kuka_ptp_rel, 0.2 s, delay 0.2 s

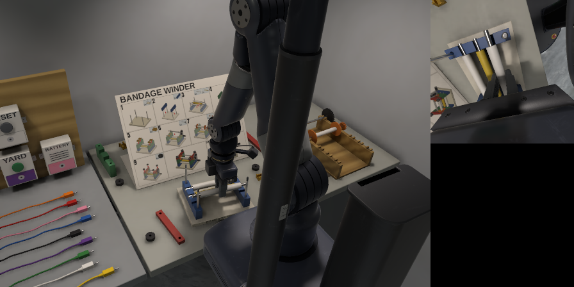R joints -8 31 128 -1 20 106, 312 37 74, 0 -1 -100, -99 12 0, 17. Torso joints 582. Base. Camera -409 462 851, 71 -39 -59, -46 -89 4

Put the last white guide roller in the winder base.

PTP_REL {A1 0.05, A2 -0.04, A3 0.00, A4 0.01, A5 0.04, A6 -0.06}
GRIP(0.0)
